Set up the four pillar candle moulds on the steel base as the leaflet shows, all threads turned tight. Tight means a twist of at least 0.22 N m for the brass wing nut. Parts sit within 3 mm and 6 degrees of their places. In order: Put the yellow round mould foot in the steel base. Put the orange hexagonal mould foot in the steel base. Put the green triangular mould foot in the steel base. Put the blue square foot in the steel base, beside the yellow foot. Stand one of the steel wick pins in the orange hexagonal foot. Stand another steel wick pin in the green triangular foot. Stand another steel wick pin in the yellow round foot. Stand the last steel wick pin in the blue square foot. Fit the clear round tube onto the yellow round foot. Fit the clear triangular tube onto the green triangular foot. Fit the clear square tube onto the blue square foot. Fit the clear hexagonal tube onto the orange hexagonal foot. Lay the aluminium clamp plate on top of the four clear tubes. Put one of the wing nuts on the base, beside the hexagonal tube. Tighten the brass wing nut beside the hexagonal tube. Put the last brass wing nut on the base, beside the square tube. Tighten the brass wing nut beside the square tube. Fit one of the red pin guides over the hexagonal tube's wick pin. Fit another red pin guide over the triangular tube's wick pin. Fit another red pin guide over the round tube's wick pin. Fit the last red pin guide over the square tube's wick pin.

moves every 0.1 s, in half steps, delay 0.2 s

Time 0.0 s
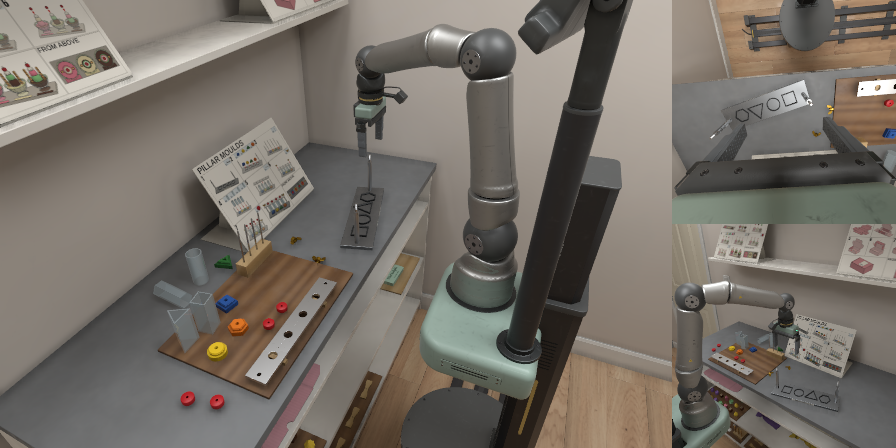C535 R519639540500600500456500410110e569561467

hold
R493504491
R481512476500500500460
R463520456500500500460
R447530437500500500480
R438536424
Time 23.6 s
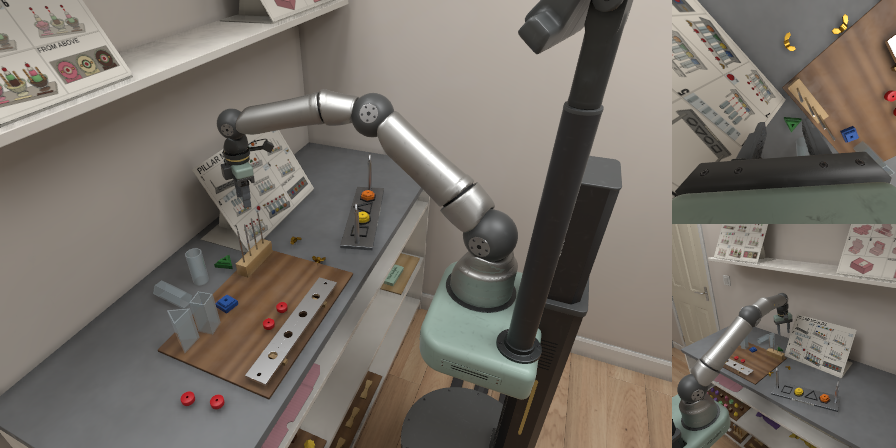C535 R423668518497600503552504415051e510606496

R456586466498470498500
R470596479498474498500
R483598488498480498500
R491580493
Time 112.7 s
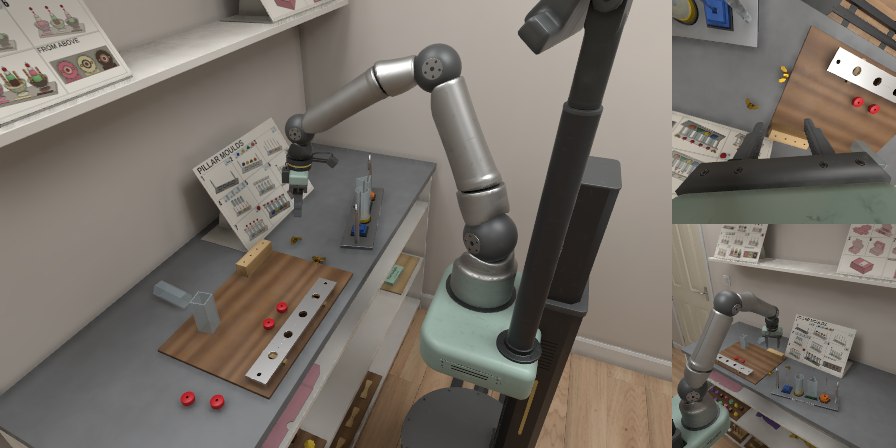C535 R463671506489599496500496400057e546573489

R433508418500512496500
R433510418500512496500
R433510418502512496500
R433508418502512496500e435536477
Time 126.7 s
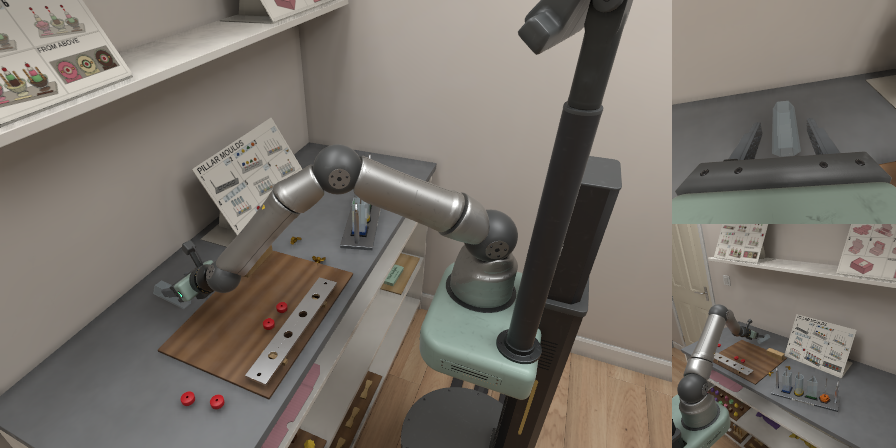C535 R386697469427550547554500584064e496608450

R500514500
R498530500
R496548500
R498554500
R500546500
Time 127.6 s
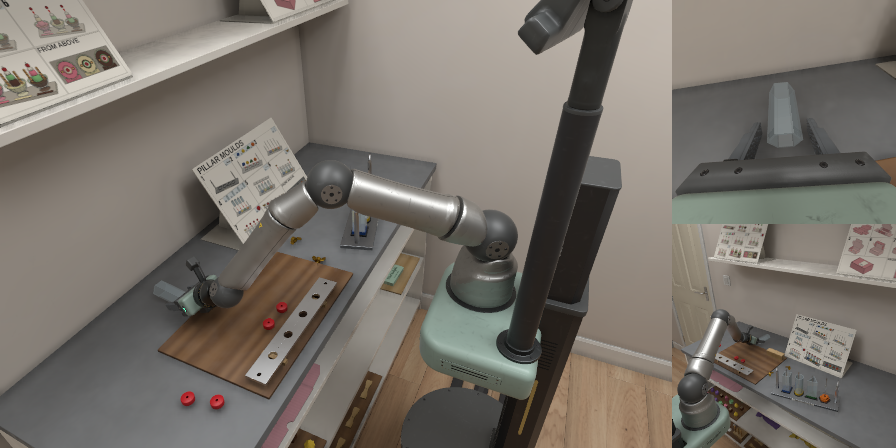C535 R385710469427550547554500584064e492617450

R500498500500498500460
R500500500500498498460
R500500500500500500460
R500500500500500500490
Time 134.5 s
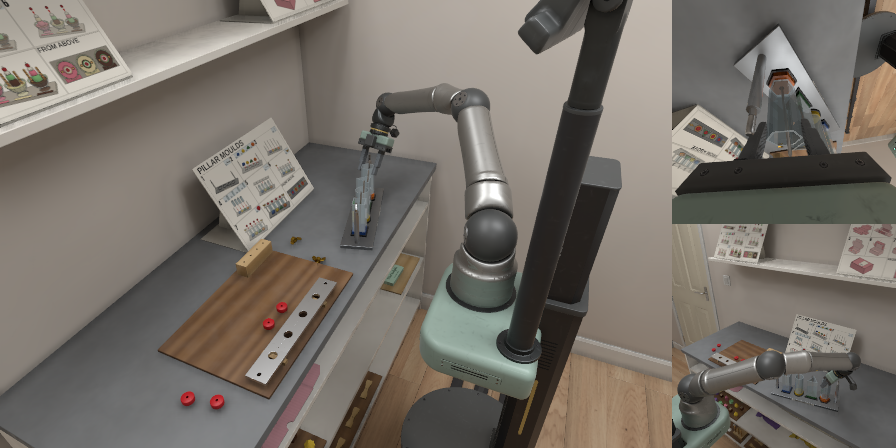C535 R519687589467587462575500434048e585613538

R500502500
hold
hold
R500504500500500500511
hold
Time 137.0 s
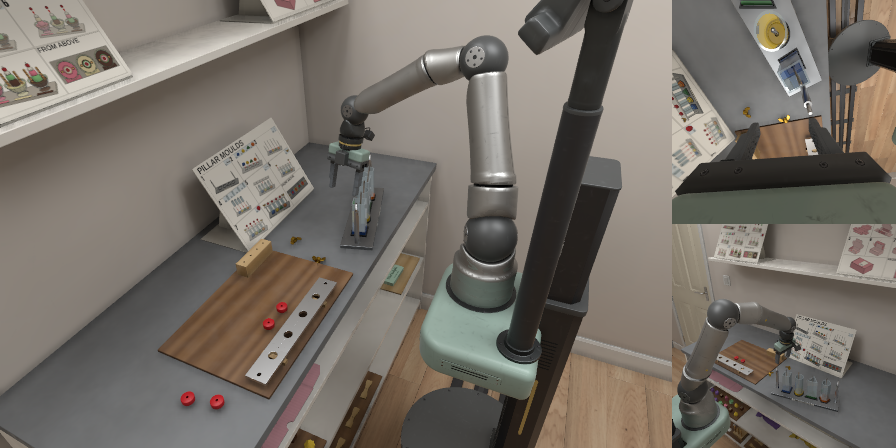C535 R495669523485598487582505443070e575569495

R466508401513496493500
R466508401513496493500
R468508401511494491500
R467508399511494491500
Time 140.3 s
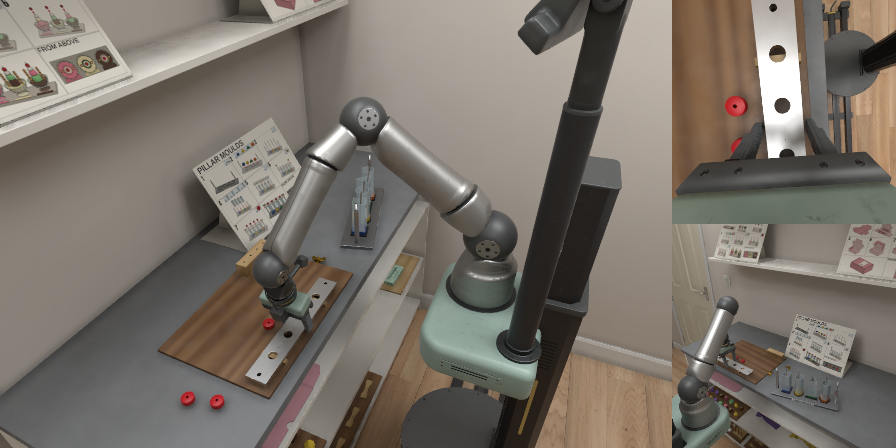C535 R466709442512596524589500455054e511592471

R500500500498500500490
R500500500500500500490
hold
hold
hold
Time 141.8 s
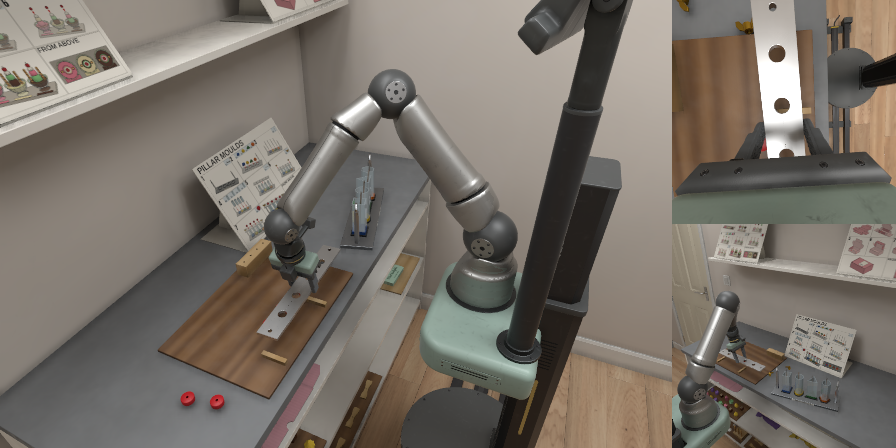C535 R472694467510597523591500459054e529579481

R521470600502496500500e551482531
R523472602502496500500
R522472600500494500500
R521472600500494500500
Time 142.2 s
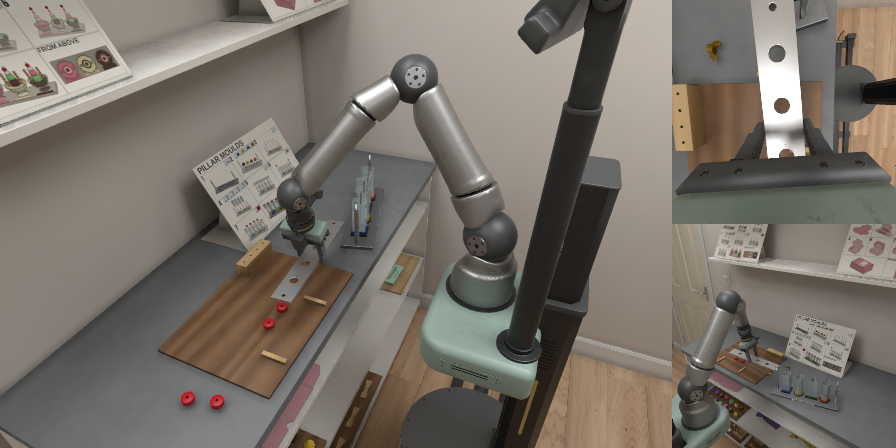C535 R477688489509597524593500463054e541574487

R521472600502494500500
R520470598502496500500
R520470598500496500500
R521472600500494500500
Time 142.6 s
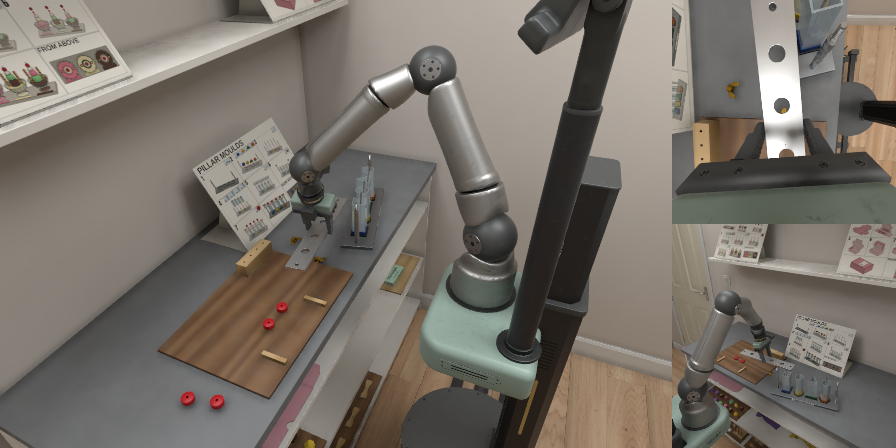C535 R483681513508597524595500468054e550572490

R523472602500494500500e531504529
R522472600502496500500e527508531
R521472600502496500500
R521470600500494500500
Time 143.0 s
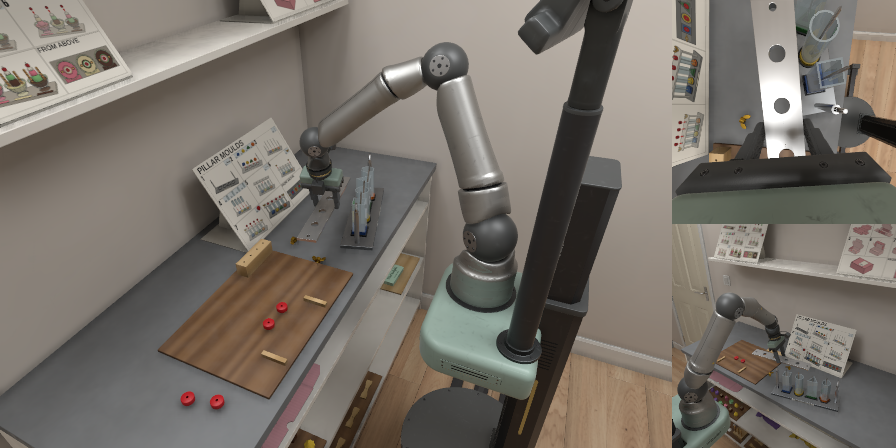C535 R488676536507597525596500472054e557573496

R521472600500494500500
R521474600502496500500
R521472600502496500500
R523474602500494500500
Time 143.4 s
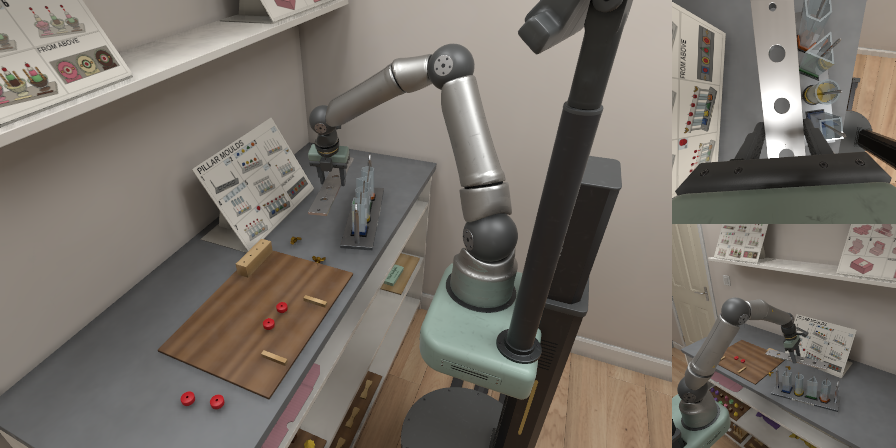C535 R492671555506597525597500476054e561576503

R522476600500494500500
R521480600
R520486596502498502500e507536546
R518498575
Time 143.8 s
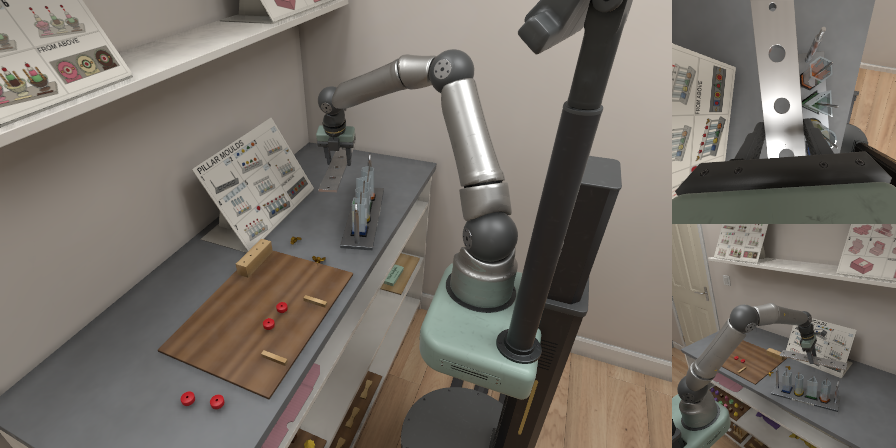C535 R497666578505597525598500480054e563582512

R511506547
R502504520
hold
hold
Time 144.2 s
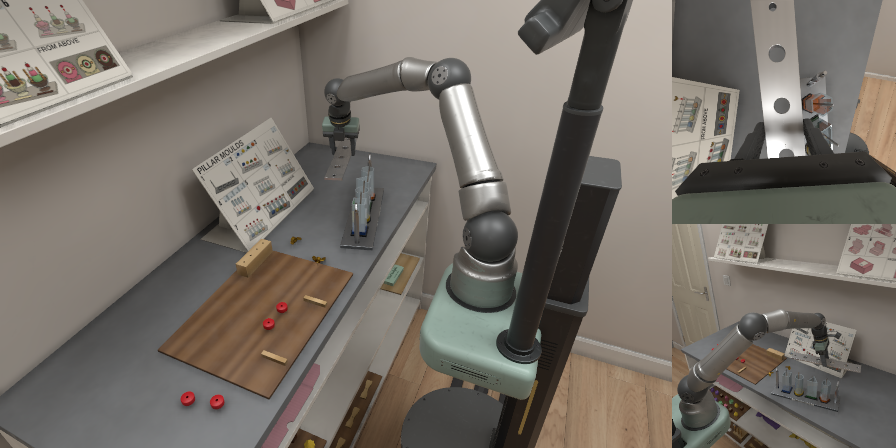C535 R500666589505597526598500480054e564587518

R500498498
hold
hold
R512498483
R527498465
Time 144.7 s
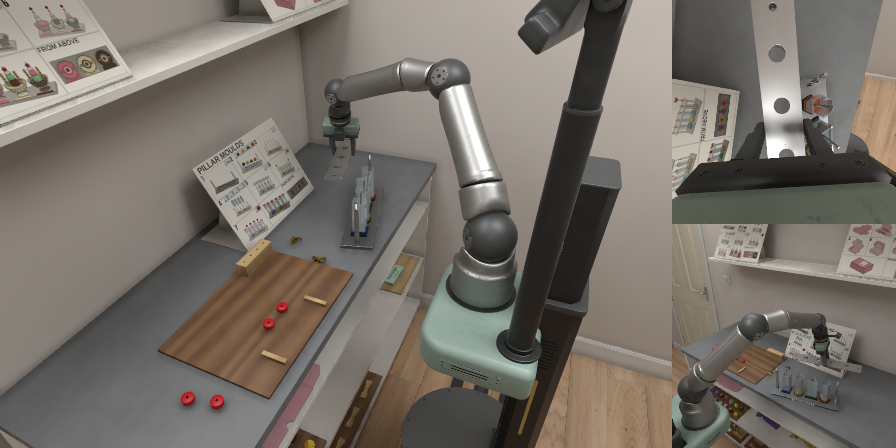C535 R500666589505597526598501480054e564587518

R539498448500498498500
R547502435
R551504428
R551508430
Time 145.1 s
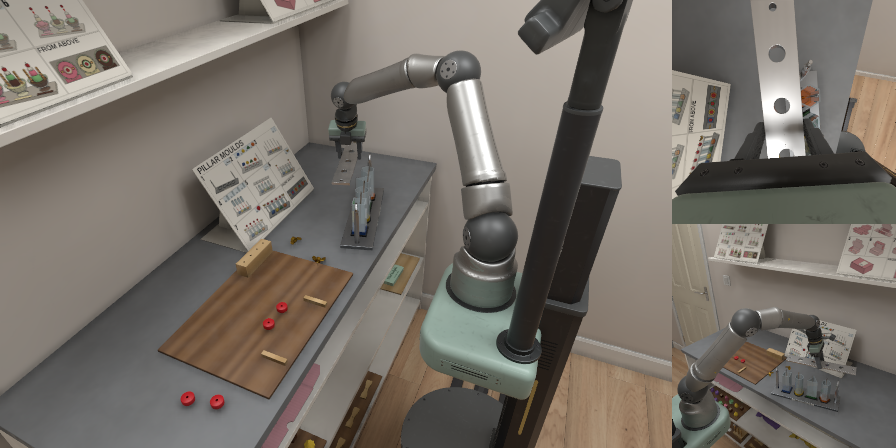C535 R507667579505596526598500481054e570579510

R541518446
R528526461
R514524478
R505520493
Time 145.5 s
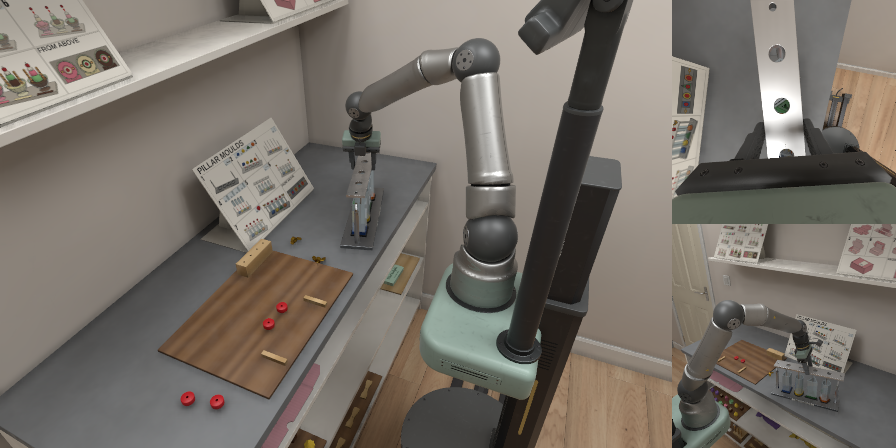C535 R516671566505596526598500481054e574572500

R498510502
R494504503e501506512
R492500501
R492498503
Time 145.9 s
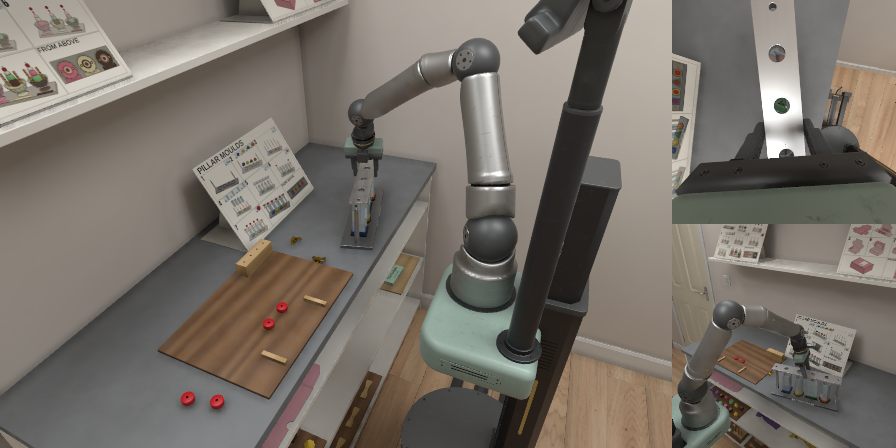C535 R516674566505597525598499481054e574573501

R494498501
R498502500
R500506500
R500512500
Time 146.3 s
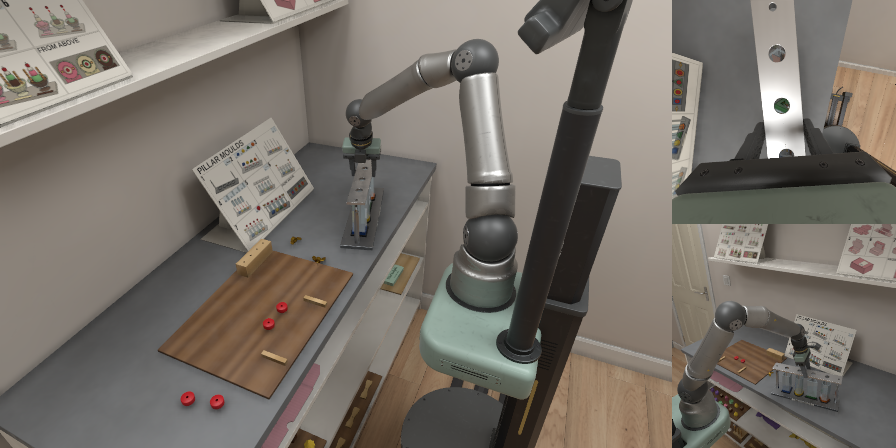C535 R515675566505597525598500481054e574574502

R500520500
R500524500
R500518500
R500508502
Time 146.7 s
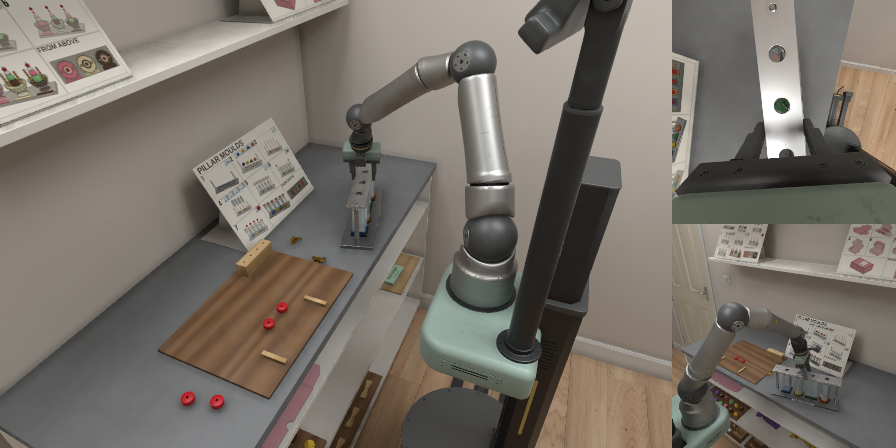C535 R515680566505597525598499481054e573575504

R500502500
R498500498
R500500496
R502500496
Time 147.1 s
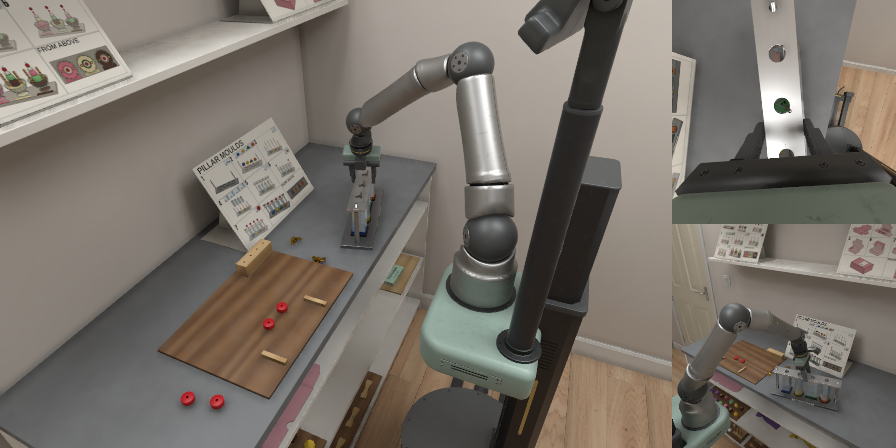C535 R515681566505597525598500481054e573575505

R504500500
R504502502
R502504502
R500506500
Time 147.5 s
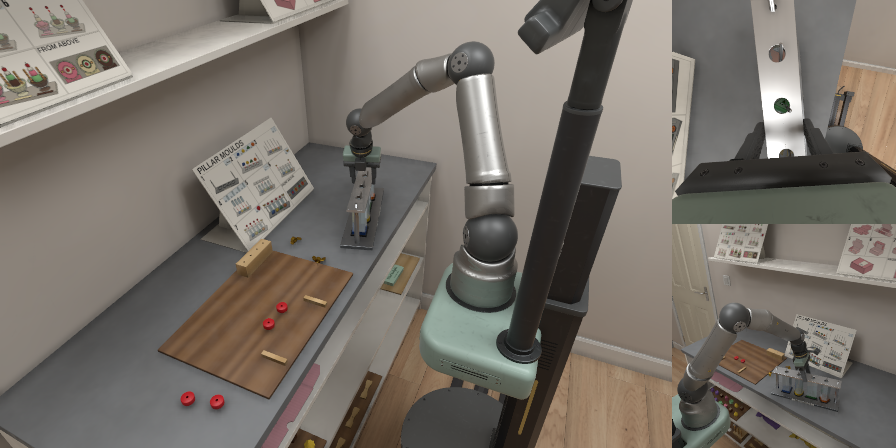C535 R515681566505597525598500481054e573575505

R500504500
hold
hold
R500500500500498500510
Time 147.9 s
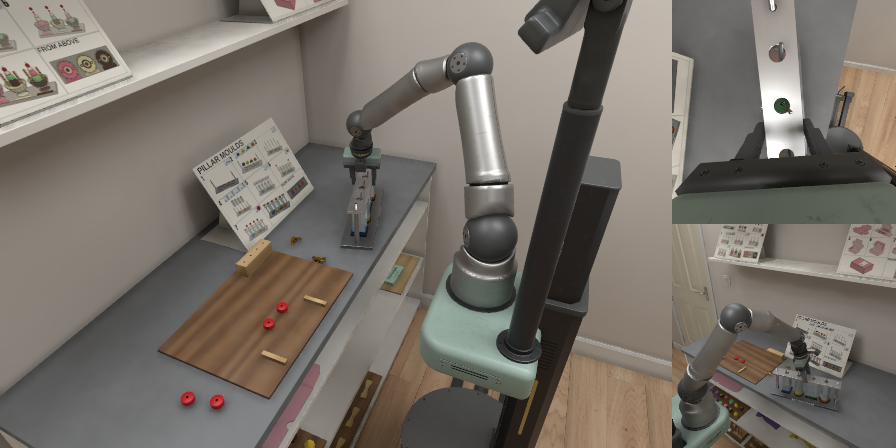C535 R515682566505597526598500481054e572576506

hold
hold
R500500500500500500500
R500490500
R500472498
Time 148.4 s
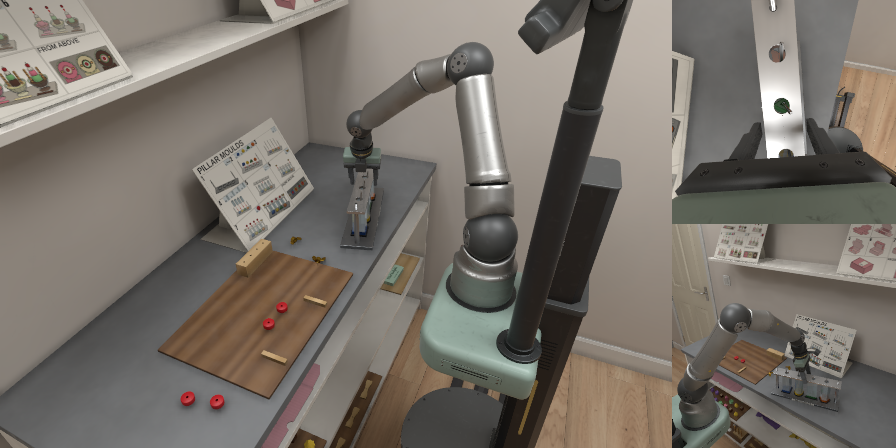C535 R515682566505596526598500482064e572576506

R493452489494500501487
R483432470484502504500
R469434449477502506500
R454454428471502507500
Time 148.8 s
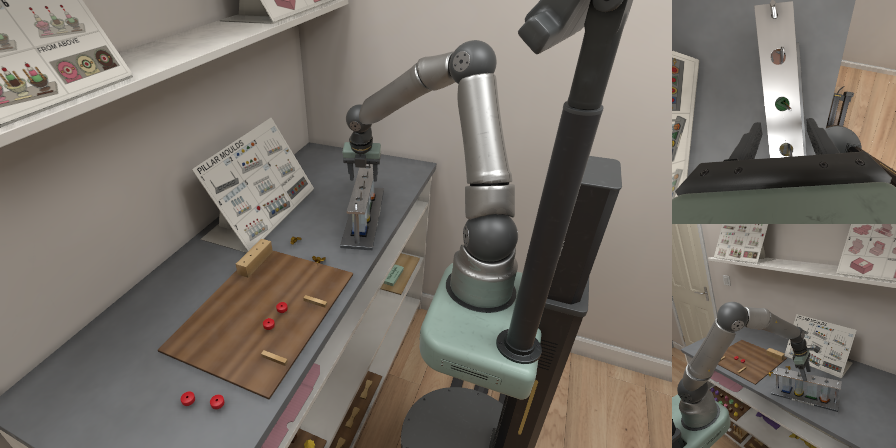C535 R513672563504598521598500481051e574573502

R445478417464502506500e499510514
R443494411463500508500e497518526
R442504409463502508500e491520529
R442512409465502508500e487522533
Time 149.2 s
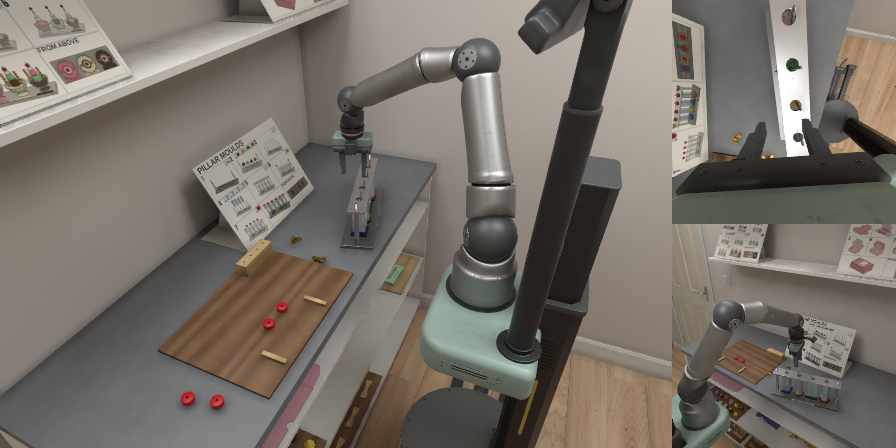C535 R502666546498600497598501480051e574574503

R445522411463502508500
R447530415463502508500
R449540419463502508500
R452550425465502508500
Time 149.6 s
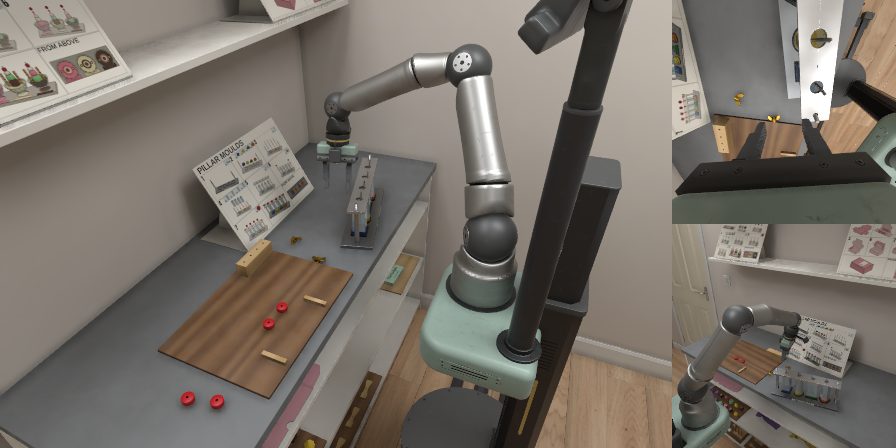C535 R491669529493596473598501478051e571580511

R459562436464502506500
R466574447464502506500
R476584458465502508500
R485588469467502507500
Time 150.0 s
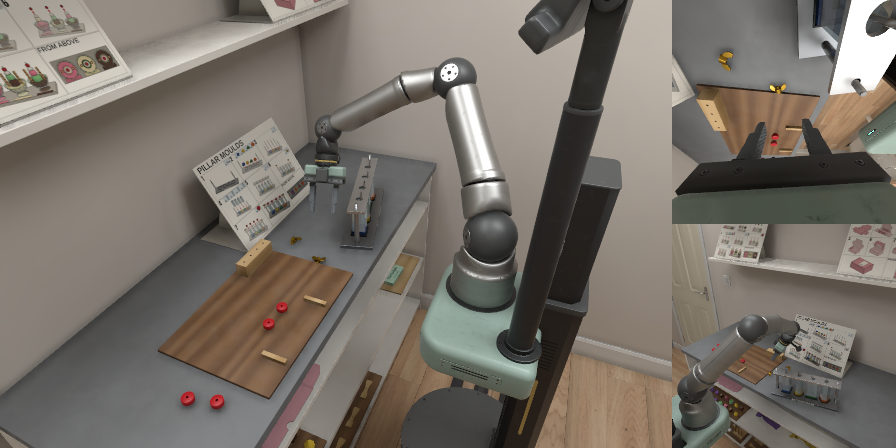C535 R481681514488585449597500477051e566594524

R490580483476502504500
R495562492488500503500
R498536496496500502500
R500514500
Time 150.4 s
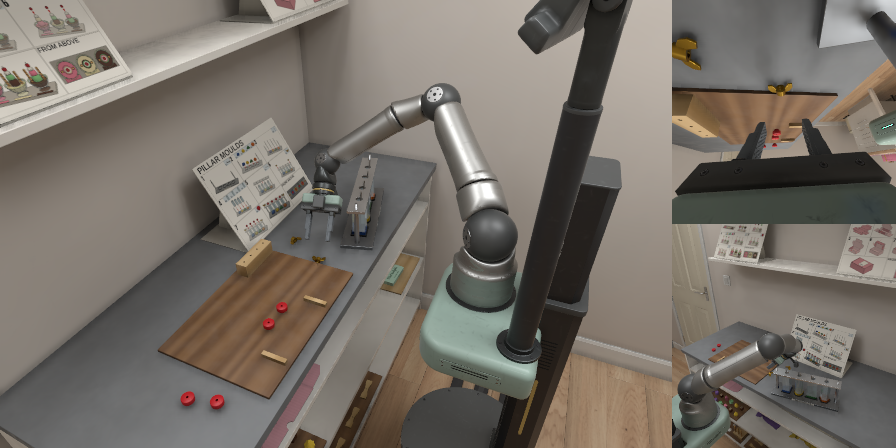C535 R478699508484572432597499476051e563611535

hold
hold
hold
hold
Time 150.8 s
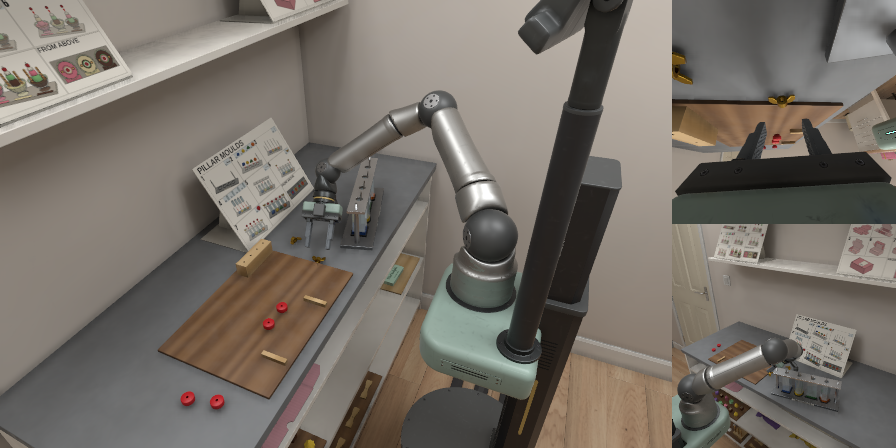C535 R477702508483571432597500476051e563612536

R500524502
R500546502498498500500
R500550500
R500540500
R500524500
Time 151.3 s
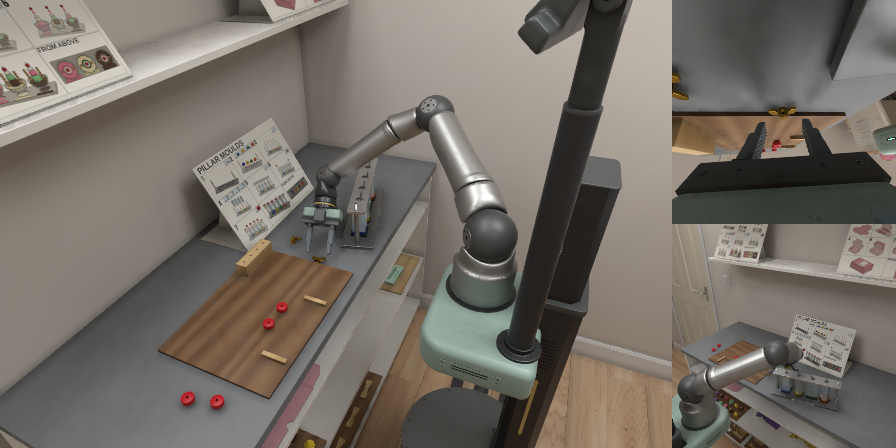C535 R477710508484570431597499477051e561617538

R500508500
hold
R500498500502500500460
R500500500500500500460
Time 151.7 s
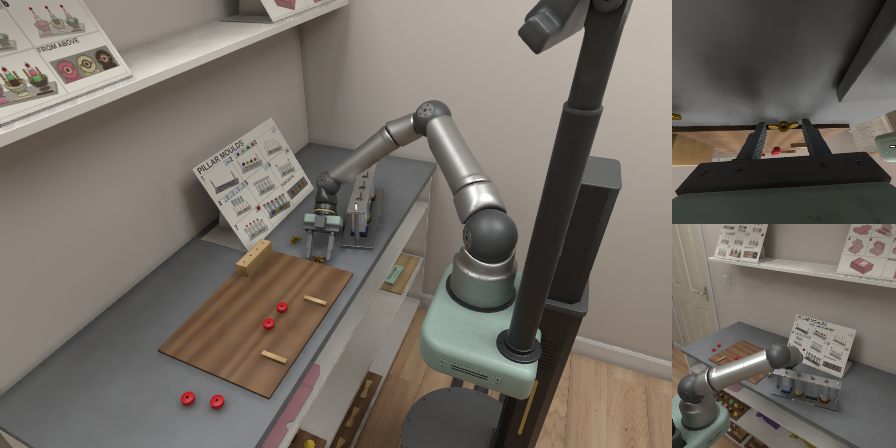C535 R477712508484571431597500477051e561619539

R500500500500500500460
hold
hold
hold
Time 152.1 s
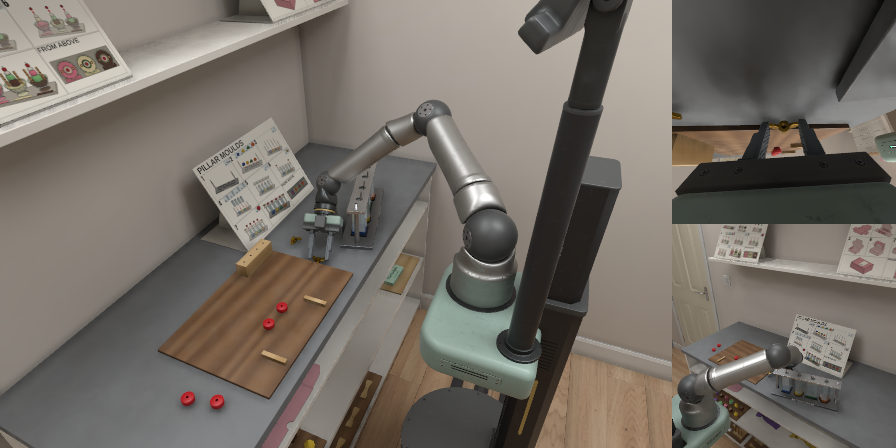C535 R477712508484571431597500477041e561619539

R500480500
R500458502502500500500
R503432506510502495500
R507414511517502488500
R510410519524504481500
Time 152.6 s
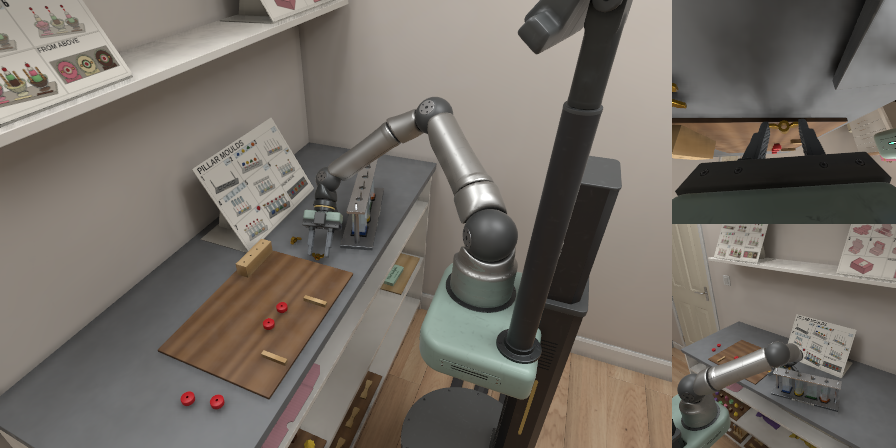C535 R478706508484572432597499476041e562612536

R513418527528504479500
R516426537528504479500
R519430544530506481500
R524436554530506481500
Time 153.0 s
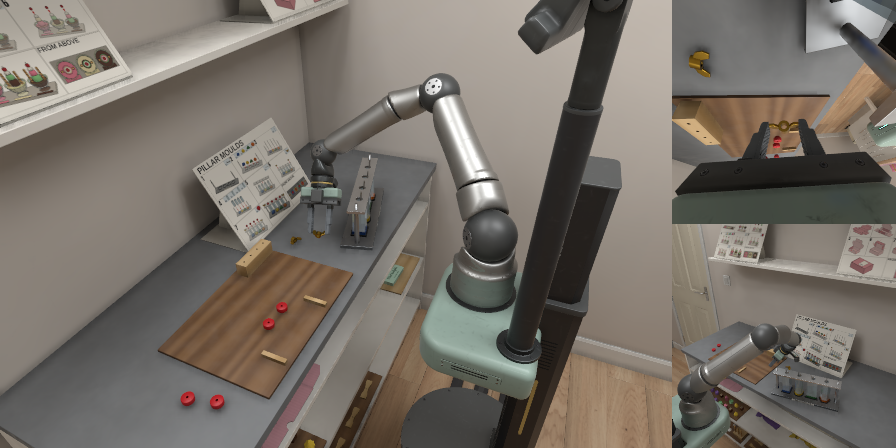C535 R480687513493585448596491472041e561592522

R529442561530506481500
R532452571530506481500
R534460575532506481500
R536470579532508483500
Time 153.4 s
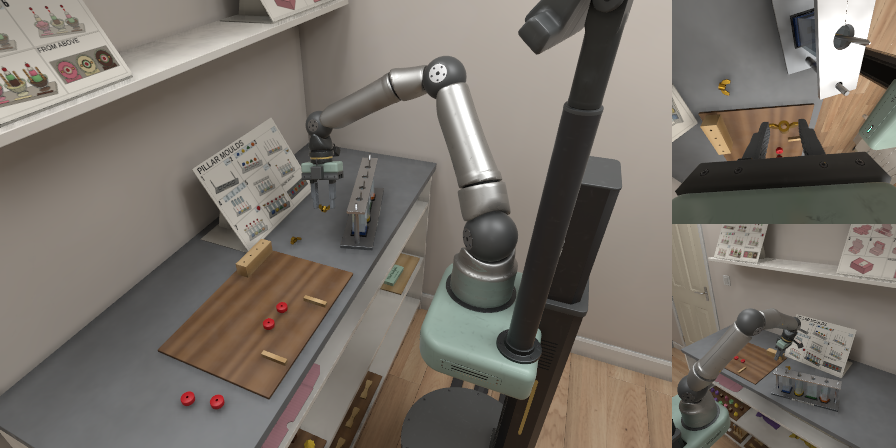C535 R487672528505596471592484464041e560582511

R537476583532508483500
R537484587532506483500
R537490587533506485500e496500496
R539492586533506485500
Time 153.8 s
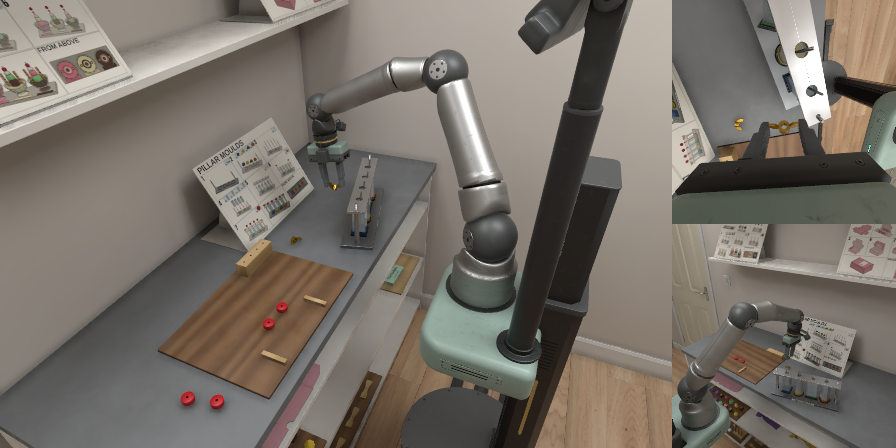C535 R494667544516598491588482455041e558579507

R539494588535508484500
R535496587535506486500
R537496587535506486500
R539496586535506486500
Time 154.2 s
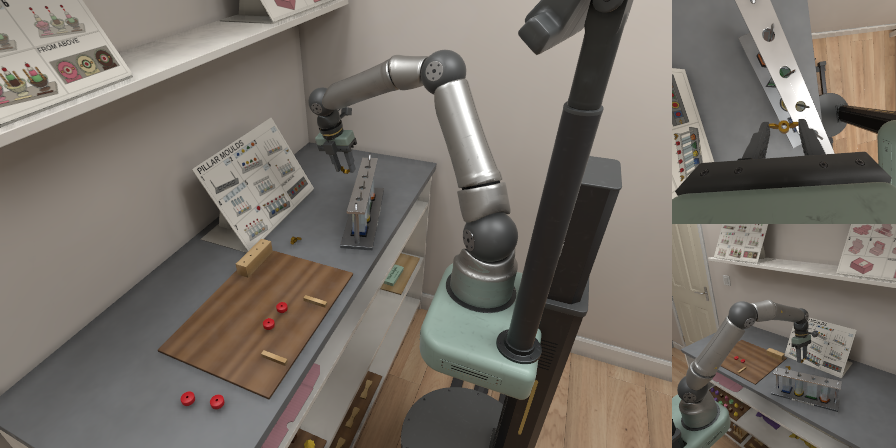C535 R503665563528595514583484446041e557580506

R537496587535506488500
R537496587535504488500
R537496587535504488500e492514515
R540500590533504491500
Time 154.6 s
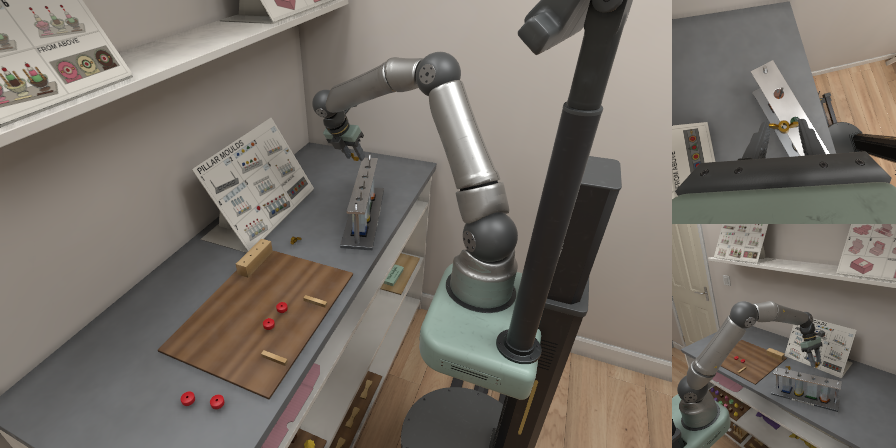C535 R513664584539584538578492438041e554581507

R540508590527504491500
R529514569517502494500
R516520543
R508514519504500500500
